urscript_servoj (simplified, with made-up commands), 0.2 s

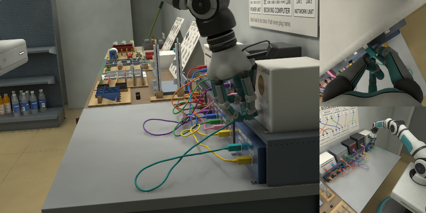R joints 30 68 45 11 54 143, 767 -359 134, 28 1 -96, -96 -3 -28, 30, tips 0 28 100, 14 -3 148, 11 17 147, -12 16 146, -14 -3 148. Torso joints 710. Base. Camera 557 -1286 379, 3 97 -23, 100 -4 -7
servoj([0.5181, 1.1818, 0.7792, 0.1833, 0.9444, 2.5038])
rq_move(207)
set_thumb([0.000, 0.028, 0.100])
set_index([0.014, -0.003, 0.148])
set_middle([0.011, 0.017, 0.147])
set_ring([-0.012, 0.016, 0.146])
set_little([-0.014, -0.003, 0.148])
set_torso([0.710])
set_base([0.000, 0.000, 0.0000])

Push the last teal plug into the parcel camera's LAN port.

servoj([0.5305, 1.1197, 0.8972, 0.2582, 0.8332, 2.4355])
set_index([0.006, -0.003, 0.144])
set_little([-0.006, -0.004, 0.145])
set_base([0.000, 0.000, -0.0001])
